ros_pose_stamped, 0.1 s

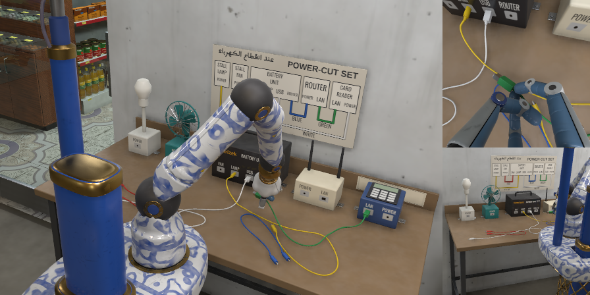R 502 -90 79, 46 25 -85, -12 -93 -34, 13, tips 0 28 100, 8 1 134, -8 1 134. Base. Camera -720 -619 894, 78 45 -43, 52 -86 4
pose: {position: {x: 0.5025, y: -0.0895, z: 0.0790}, orientation: {x: -0.957, y: 0.099, z: -0.225, w: 0.154}}
gripper: {position: 0.0134}
thumb: {thumb_x: 0.0000, thumb_y: 0.0282, thumb_z: 0.1002}
index: {index_x: 0.0077, index_y: 0.0009, index_z: 0.1344}
middle: {middle_x: -0.0081, middle_y: 0.0013, middle_z: 0.1344}
base: {forward: 0.0000, left: 0.0000, turn_left: 0.000}

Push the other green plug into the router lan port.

pose: {position: {x: 0.5066, y: -0.1128, z: 0.0808}, orientation: {x: -0.927, y: 0.162, z: -0.323, w: 0.099}}
gripper: {position: 0.0000}
thumb: {thumb_x: 0.0000, thumb_y: 0.0281, thumb_z: 0.1002}
index: {index_x: -0.0034, index_y: 0.0000, index_z: 0.1274}
middle: {middle_x: 0.0015, middle_y: -0.0002, middle_z: 0.1286}
